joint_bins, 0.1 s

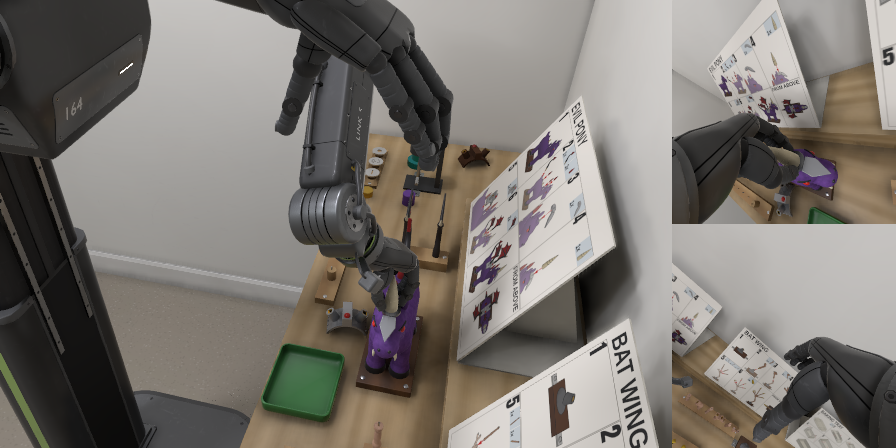R joints -14 134 31 114 106 -55 49, 490 -244 603, 0 0 -100, 100 0 0, 81, tips 13 -10 103, 18 89 104, 3 90 105, -11 90 102, -24 88 86. L joints 90 -6 -127 80 71 -80 141, 504 -20 225, -2 0 -100, -69 -73 1, 15, tips 12 -26 104, 20 -54 105, 5 -53 105, -8 -34 56, -18 -32 50. Torso joints 881. Base. Camera 555 -587 796, -17 77 -62, 97 23 2

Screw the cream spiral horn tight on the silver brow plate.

128 128 128 128 128 128 128 255 128 128 128 128 128 128 128 128 128 128 128 128 128 128 128 126 112 118 96 168 119 148 36 129 131 128 128 129 128 128 128 128 128 128 128 128 128 128 128 128 128 128
